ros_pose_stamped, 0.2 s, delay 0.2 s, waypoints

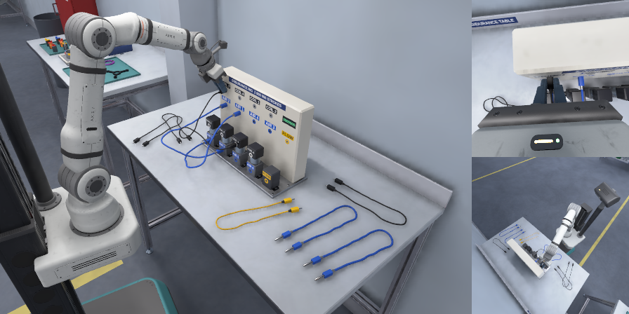R 608 213 243, 49 9 -87, 19 -98 0, 12. Base. Camera 84 -912 811, 37 72 -58, 89 -46 0
pose: {position: {x: 0.6085, y: 0.2128, z: 0.2432}, orientation: {x: -0.963, y: -0.090, z: -0.254, w: 0.024}}
gripper: {position: 0.0124}
base: {forward: 0.0000, left: 0.0000, turn_left: 0.000}

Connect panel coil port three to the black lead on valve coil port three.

pose: {position: {x: 0.6084, y: 0.2120, z: 0.2441}, orientation: {x: -0.962, y: -0.090, z: -0.257, w: 0.024}}
gripper: {position: 0.0294}
base: {forward: -0.0003, left: 0.0001, turn_left: 0.001}
